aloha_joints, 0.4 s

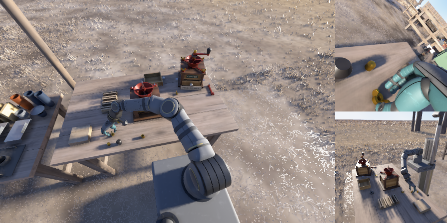R joints -7 83 61 62 -32 45 -66, 426 415 809, -1 3 -100, -31 95 3, 28, tips 13 19 105, 17 60 106, 3 60 106. Torso joints 563. Base. Head -11 54. Camera 11 145 1525, 57 -12 -81, -20 -98 0
[-0.126, 1.456, 1.070, 1.088, -0.552, 0.785, -1.150, 0.35, 0.013, 0.019, 0.105, 0.017, 0.060, 0.106, 0.003, 0.060, 0.106, 0.563, 0.000, 0.000, 0.000, -0.200, 0.948]

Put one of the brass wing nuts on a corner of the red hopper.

[-0.137, 1.498, 1.055, 1.067, -0.556, 0.764, -1.176, 0.33, 0.013, 0.020, 0.105, 0.017, 0.059, 0.105, 0.003, 0.059, 0.106, 0.563, 0.000, 0.000, 0.000, -0.200, 0.945]
